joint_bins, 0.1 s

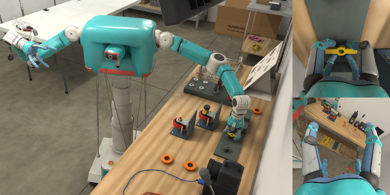R joints 11 54 30 118 -55 88 -108, 342 -319 349, 21 92 -33, 91 -31 -29, 126, tips 0 -73 123, 72 0 123, 0 72 123, -72 0 123. L joints 27 76 -33 56 -95 78 -83, 390 688 31, -1 0 -100, 44 -90 0, 39, tips 0 26 123, 26 0 124, 0 -26 123, -27 0 123. Torso joints 457. Base. Camera 1575 377 1012, -82 -11 -56, -15 99 3

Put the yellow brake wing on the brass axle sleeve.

128 128 128 128 128 128 128 255 128 128 128 128 128 128 128 128 128 128 128 128 128 128 128 128 128 128 128 72 128 124 128 124 128 128 128 132 127 132 128 128 128 128 128 128
